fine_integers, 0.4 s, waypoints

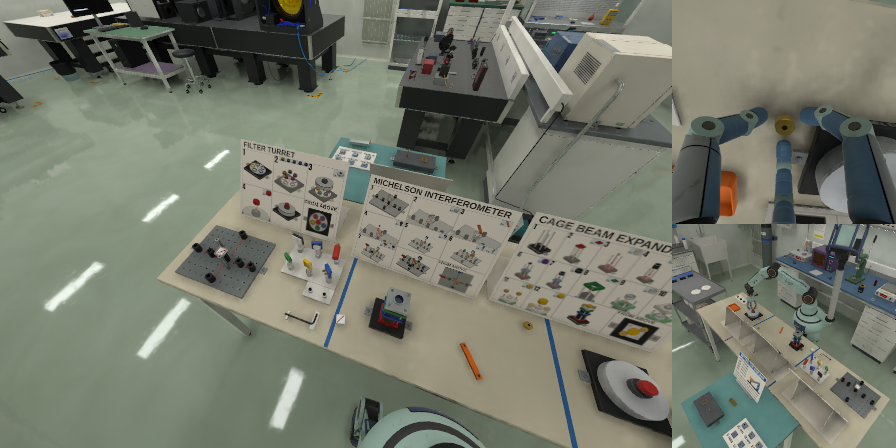R 251 -552 6, 0 -1 -100, 39 92 -1, 40, tips 0 -28 146, 24 14 147, -24 14 146. Base. Camera 41 235 699, 59 20 -78, 33 -95 0
25087,-55186,620,6179,30778,-173,3964,0,-2823,14629,2392,1374,14654,-2403,1366,14647,0,0,0

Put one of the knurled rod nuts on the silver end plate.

25089,-55189,597,6188,30778,-171,3072,0,-2423,14629,1992,1174,14654,-2003,1166,14647,-1,12,0
